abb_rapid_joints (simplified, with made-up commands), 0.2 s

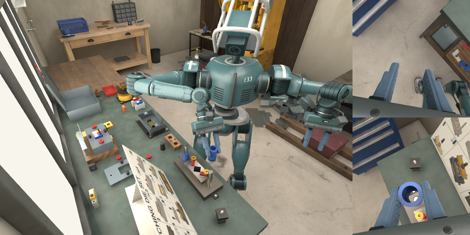R joints 108 42 -92 119 -104 67 53, 484 -73 255, 54 30 -78, 48 -88 0, 31. L joints 98 76 -73 127 -85 95 41, 387 295 250, 30 -5 -95, -19 -98 -1, 38. Torso joints 403. Base. Camera 982 -98 788, -77 -17 -61, -19 98 -3
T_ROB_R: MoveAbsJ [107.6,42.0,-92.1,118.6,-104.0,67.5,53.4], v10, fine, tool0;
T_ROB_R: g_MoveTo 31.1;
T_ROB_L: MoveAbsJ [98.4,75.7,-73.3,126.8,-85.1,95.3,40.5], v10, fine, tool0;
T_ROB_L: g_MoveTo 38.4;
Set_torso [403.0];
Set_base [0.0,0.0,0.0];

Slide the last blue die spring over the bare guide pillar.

T_ROB_R: MoveAbsJ [103.0,41.6,-95.3,120.7,-111.5,64.6,57.0], v300, fine, tool0;
T_ROB_R: g_MoveTo 0.2;
T_ROB_L: MoveAbsJ [98.4,75.8,-73.3,126.9,-85.2,95.2,40.5], v10, fine, tool0;
Set_torso [404.0];
Set_base [-0.2,-0.2,0.0];
